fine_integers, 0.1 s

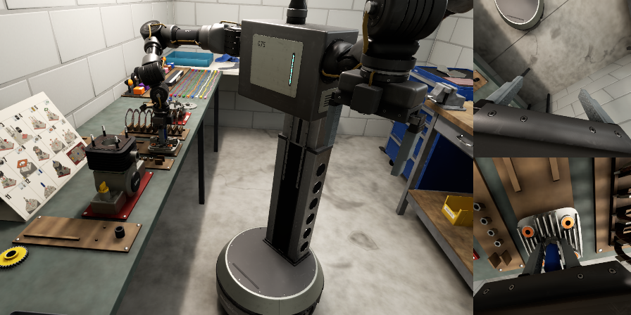R 347 -405 872, 0 0 -100, -70 -71 0, 34. L 440 486 1226, 0 0 -100, 0 100 0, 110. Base. Camera 878 670 1442, -58 -65 -49, -76 65 5
34698,-40463,87198,-29061,11910,21,3409,43971,48575,122570,1,-31413,1,11000,0,0,0

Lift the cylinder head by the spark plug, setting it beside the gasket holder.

34707,-40462,87636,-29066,11911,20,3409,43953,48578,122588,1,-31416,1,11000,-1,0,0
